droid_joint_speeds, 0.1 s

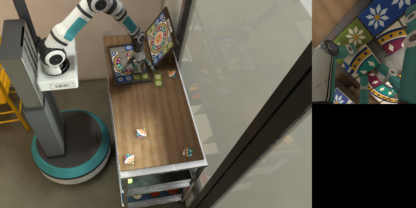R joints -20 42 108 -15 34 -56, 533 134 68, 0 -15 -99, 3 99 -15, 54, tips 0 -35 146, 99 -33 140, 21 29 147, -20 29 147, -101 -32 139. Torso joints 745. Base. Camera 300 -1087 1539, 17 52 -83, 98 -18 9

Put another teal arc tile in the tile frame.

[-0.10, 0.02, 0.09, -0.14, -0.09, 0.08, 0.75, 0.000, 0.000, 0.000, 0.000, 0.000, 0.000, 0.000, 0.000, 0.000, 0.000, 0.000, 0.000, 0.000, 0.000, 0.000, 0.000, 0.000, 0.000, 0.00]
